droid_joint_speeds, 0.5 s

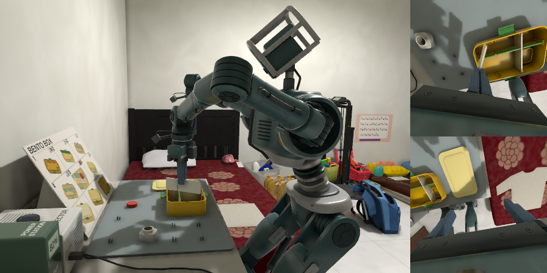R joints 114 70 -89 124 -70 104 -123, 340 -281 240, 0 0 -100, 0 -100 0, 110. L joints 117 27 -118 110 -71 68 45, 404 86 128, 0 -1 -100, -48 -88 0, 2. Torso joints 303. Base. Camera 451 1020 422, -13 -98 -16, -99 12 1

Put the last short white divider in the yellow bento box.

[0.00, 0.00, 0.00, 0.00, 0.00, 0.00, 0.00, 0.00, 0.04, -0.26, 0.02, -0.07, 0.09, -0.07, 0.86, 1.00, 0.000, 0.000, 0.000, 0.000]
